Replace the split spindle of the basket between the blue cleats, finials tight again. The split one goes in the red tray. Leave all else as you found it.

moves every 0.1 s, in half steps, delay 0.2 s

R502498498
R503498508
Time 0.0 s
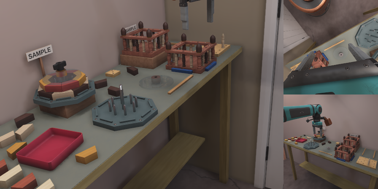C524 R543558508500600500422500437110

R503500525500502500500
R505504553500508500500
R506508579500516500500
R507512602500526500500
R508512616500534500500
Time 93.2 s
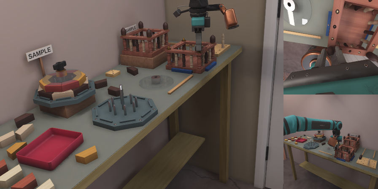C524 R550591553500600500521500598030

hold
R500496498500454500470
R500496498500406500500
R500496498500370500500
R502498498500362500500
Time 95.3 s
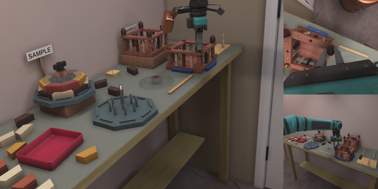C524 R550591553500600500511500401023

R500496500500362500500
R500498498500362500500
R502498498500362500500
R502498498500364500500
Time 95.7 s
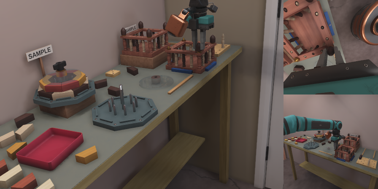C524 R550591553500600500582500442023

R502496498500364500500
R500494498500370498500
R500490498500408498500
R500488498
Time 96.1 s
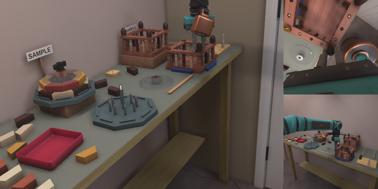C524 R550591553499600500598501521023

R502490500500486500500
R502494498500498500500
hold
hold
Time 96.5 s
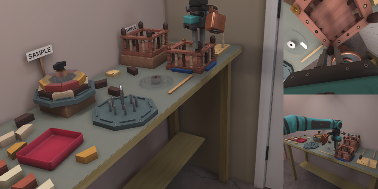C524 R550589553500600500587500550023

hold
R502480500
R502462502500504500500
R508448515500518500500
R516450532500536500500
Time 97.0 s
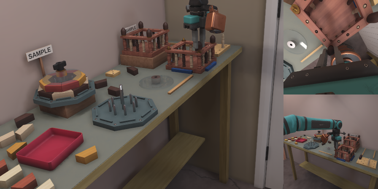C524 R550589553500600500587500550023

R527466562500566500500
R536484585500594500500
R542498600500616500500
R545502606500624500500
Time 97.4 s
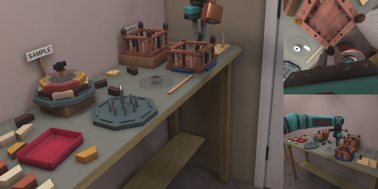C524 R552581558500600500595500532023

R545502606502626500500
R545504606502626500500
R545504604502628500500
R545504604502628500500
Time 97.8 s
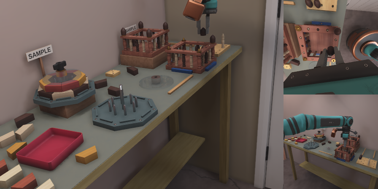C524 R559581577500600499592500462023

R543510604502628500500
R542520600502626498500
R534546583500626498500
R527572562500624498500
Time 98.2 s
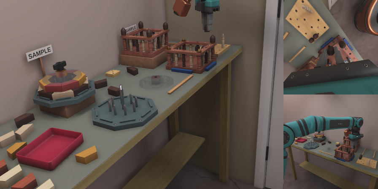C524 R567582595499600499539500408023

R516598534502618500500
R506608513502604500500
R500600498502574500500
R499582496502542500500
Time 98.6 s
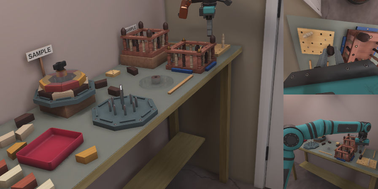C524 R572594608500600499465499406023

R499556496
R499534496
R499516496
R498504498500500500500
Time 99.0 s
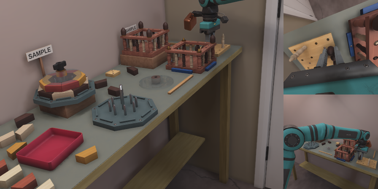C524 R572609608500600500435500424023

hold
hold
R500502498500500500510
hold
hold
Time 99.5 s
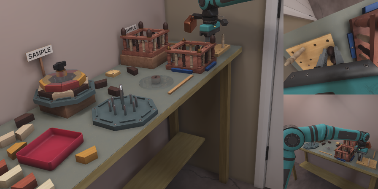C524 R572611608500600500435500424023

hold
R500486496
R500472498
R500448498500506500500
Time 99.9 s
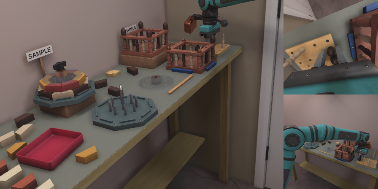C524 R572612608500600500435500424033

R500424498500514500500
R500412498500542500500
R500412496500578500500
R500422496500610500500
